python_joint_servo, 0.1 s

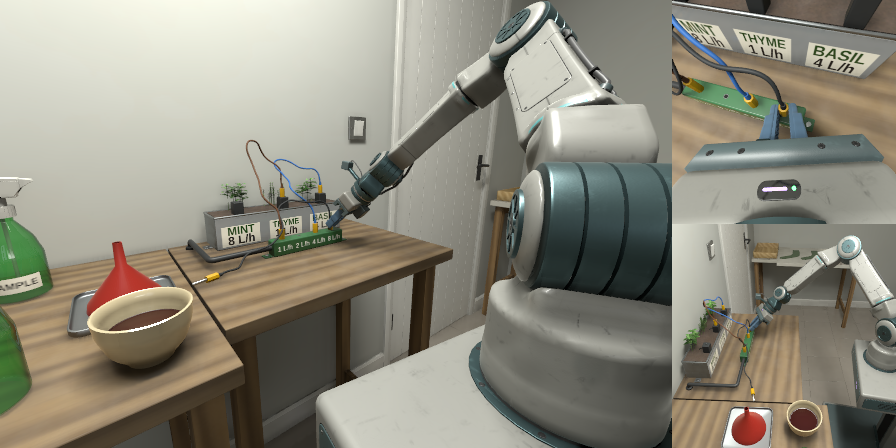R joints 52 49 48 104 11 8 -66, 685 -75 912, 62 35 -70, 49 -87 0, 13. Torso joints 498. Base. Camera -54 315 1117, 85 -46 -24, -48 -88 0
arm.servo_j([0.904, 0.861, 0.836, 1.814, 0.196, 0.140, -1.148])
arm.gripper.move(0.013)
torso.move(0.498)
base.move(0.000, 0.000, 0.000)

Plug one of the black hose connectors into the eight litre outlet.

arm.servo_j([0.889, 0.845, 0.819, 1.808, 0.199, 0.156, -1.137])
arm.gripper.move(0.000)
